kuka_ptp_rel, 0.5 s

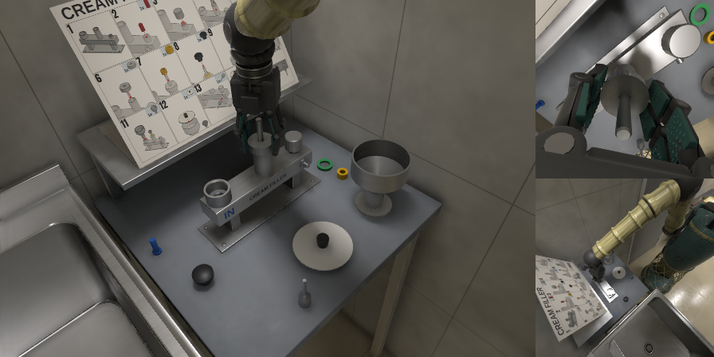R joints 144 -3 -17 93 15 -53 39, 789 -349 180, 1 1 -100, -87 -48 -1, 52. Torso joints 540. Camera 341 87 666, 51 -51 -69, -75 -66 -7

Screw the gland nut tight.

PTP_REL {A1 -0.83, A2 -2.34, A3 -2.64, A4 0.05, A5 3.83, A6 -0.91, A7 10.88}
GRIP(62.9)
